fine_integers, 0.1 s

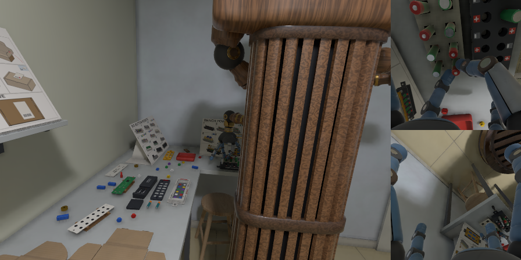R 428 -350 287, 0 0 -100, 0 100 0, 195, tips 0 -110 179, 109 0 179, 0 109 179, -109 0 179. L 542 175 53, 0 0 -100, -82 -58 0, 8, tips 0 13 178, 130 0 169, 0 -15 178, -130 0 170. Base. Camera -856 294 553, 97 7 -23, 9 -100 4
42831,-34995,28670,-10,-31406,15,19540,0,-10957,17893,10940,1,17898,4,10938,17899,-10941,3,17898,54235,17495,5287,27882,-14451,24,849,0,1303,17809,12999,-3,16856,-23,-1505,17825,-12959,-2,17040,0,0,0

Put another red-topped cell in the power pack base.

42827,-34991,28673,-9,-31408,12,19540,0,-10956,17894,10935,1,17900,4,10935,17900,-10935,3,17900,54231,17504,6406,27881,-14451,29,0,0,117,17133,12423,-3,17240,52,177,16843,-12498,-2,17279,-19,1,-2
